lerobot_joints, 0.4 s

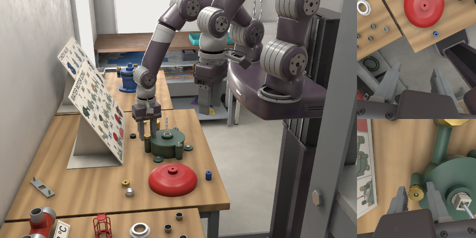R joints -24 45 32 74 0 29 97, 460 -8 928, 0 0 -100, -95 -31 0, 35. L joints 22 -9 19 127 1 42 -61, 291 279 1160, 1 -1 -100, -62 -78 0, 54. Torso joints 831. Base. Camera 472 1157 1545, -10 -90 -43, -99 11 -1
{"right_j1.pos": -24.3, "right_j2.pos": 44.6, "right_j3.pos": 32.1, "right_j4.pos": 74.1, "right_j5.pos": -0.3, "right_j6.pos": 29.0, "right_j7.pos": 96.8, "right_grip.pos": 37, "left_j1.pos": 21.7, "left_j2.pos": -8.9, "left_j3.pos": 19.3, "left_j4.pos": 127.5, "left_j5.pos": 0.9, "left_j6.pos": 42.0, "left_j7.pos": -60.7, "left_grip.pos": 58, "t1.pos": 831.4, "forward.pos": 0.0, "left.pos": 0.0, "turn_left.pos": 0.0}

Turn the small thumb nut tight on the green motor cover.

{"right_j1.pos": -24.3, "right_j2.pos": 44.6, "right_j3.pos": 32.0, "right_j4.pos": 74.1, "right_j5.pos": -0.1, "right_j6.pos": 29.1, "right_j7.pos": 48.0, "right_grip.pos": 37, "left_j1.pos": 21.7, "left_j2.pos": -8.9, "left_j3.pos": 19.3, "left_j4.pos": 127.5, "left_j5.pos": 0.9, "left_j6.pos": 42.0, "left_j7.pos": -60.7, "left_grip.pos": 58, "t1.pos": 831.4, "forward.pos": 0.0, "left.pos": 0.0, "turn_left.pos": 0.0}
